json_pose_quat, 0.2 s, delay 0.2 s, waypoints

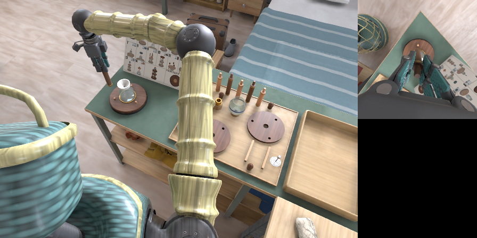R 794 177 282, -1 -1 -100, 100 -1 -1, 20. Camera 1 -215 1065, 54 3 -84, 3 -100 -2
{"arm": {"position": [0.794, 0.177, 0.282], "rotation": [0.001, 0.709, 0.705, -0.006], "gripper": 0.020}}

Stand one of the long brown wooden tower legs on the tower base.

{"arm": {"position": [0.793, 0.179, 0.239], "rotation": [0.000, 0.712, 0.702, -0.005], "gripper": 0.000}}
